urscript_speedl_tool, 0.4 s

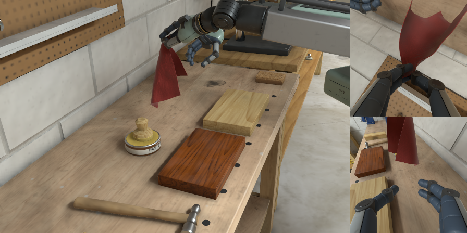R 56 448 1246, -52 62 -59, -76 -1 66, 40, tips 0 -29 145, 12 28 147, -12 28 147. L -46 319 1100, -67 41 62, -43 46 -78, 0, tips 0 2 144, 12 1 146, -12 -2 146. Camera 615, -2 47 88, 100 5 0

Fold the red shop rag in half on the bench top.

speedl(in_tool([0.027, 0.000, 0.019, -0.28, 0.04, 0.21]), a=5) # right
rq_move(190) # right
set_thumb([0.000, 0.015, -0.003]) # right
set_index([0.000, -0.014, -0.003]) # right
set_middle([0.000, -0.012, -0.003]) # right
speedl(in_tool([-0.001, -0.005, 0.015, -0.26, -0.14, -0.12]), a=5) # left
rq_move(255) # left
set_thumb([0.000, 0.000, 0.000]) # left
set_index([0.000, 0.000, 0.000]) # left
set_middle([0.000, 0.000, 0.000]) # left
